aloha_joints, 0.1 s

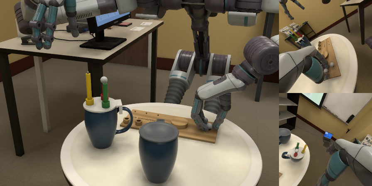R joints 98 58 -36 130 -117 103 -126, 646 -253 280, 0 0 -100, 100 0 0, 119, tips 21 -13 152, 30 130 154, 6 130 155. L joints 128 70 -110 134 85 -40 -13, 518 161 29, 1 1 -100, -28 96 0, 11, tips 22 -41 153, 34 -72 155, 9 -72 155. Torso joints 280. Camera 1346 269 474, -85 -35 -40, -38 93 1
[2.239, 1.225, -1.922, 2.338, 1.488, -0.702, -0.230, 0.09, 0.022, -0.041, 0.153, 0.034, -0.072, 0.155, 0.009, -0.072, 0.155, 1.718, 1.010, -0.636, 2.267, -2.040, 1.795, -2.205, 1.00, 0.021, -0.013, 0.152, 0.030, 0.130, 0.154, 0.006, 0.130, 0.155, 0.280]

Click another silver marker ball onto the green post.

[2.246, 1.227, -1.913, 2.341, 1.500, -0.712, -0.230, 0.00, 0.021, -0.042, 0.153, 0.034, -0.071, 0.154, 0.009, -0.069, 0.155, 1.718, 1.011, -0.636, 2.268, -2.039, 1.795, -2.205, 1.00, 0.021, -0.013, 0.152, 0.030, 0.130, 0.154, 0.006, 0.130, 0.155, 0.280]
